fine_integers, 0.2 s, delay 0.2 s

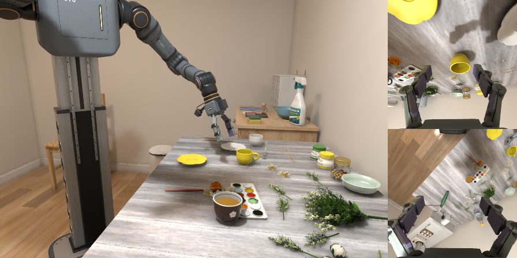R 607 5 1327, 0 0 -100, 0 100 0, 106. L 427 415 857, 40 14 -90, -34 94 0, 84. Camera 1106 -220 1110, -79 56 -24, 58 82 0
60717,542,132696,14,-31396,36,10596,42705,41532,85735,-4692,26632,1002,8397

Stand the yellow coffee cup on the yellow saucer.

60665,498,132694,12,-31403,17,10597,45953,45277,84206,-5733,26386,1328,8398
